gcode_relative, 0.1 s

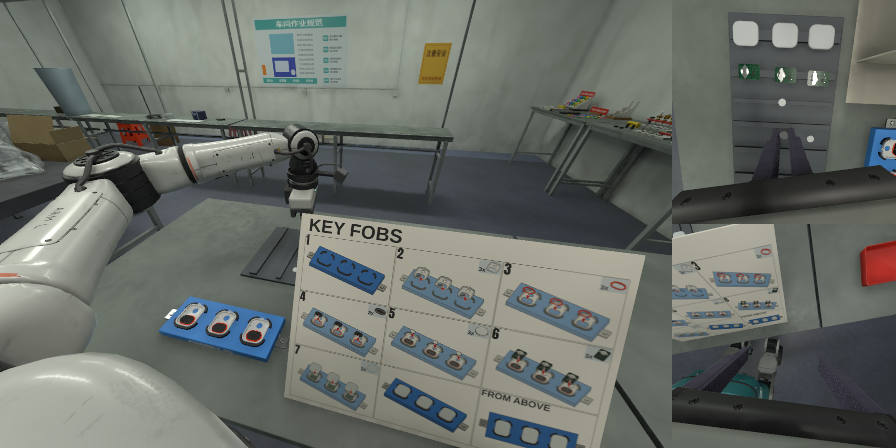R 300 -200 1073, 0 0 -100, 0 -100 0, 128. L 505 354 884, 1 0 -100, -87 -50 -1, 15. Base. Camera 145 47 1263, 70 44 -57, 53 -85 0

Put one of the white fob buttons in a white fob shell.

T2 G91 G1 X-25.5 Y9.3 Z0.3 A-0.3 B0.3 C2.2 S13.3
